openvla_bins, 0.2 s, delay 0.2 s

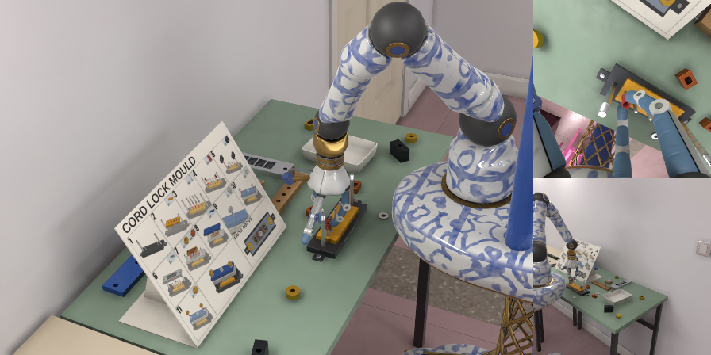R 136 97 1828, 0 85 53, 46 -47 75, 82, tips 0 -119 121, 13 6 149, -12 8 150. Base. Camera 1209, -5 -82 -57

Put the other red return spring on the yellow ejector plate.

128 132 131 128 128 128 121 128 128 128 128 128 128 128 128 128 128 128 128
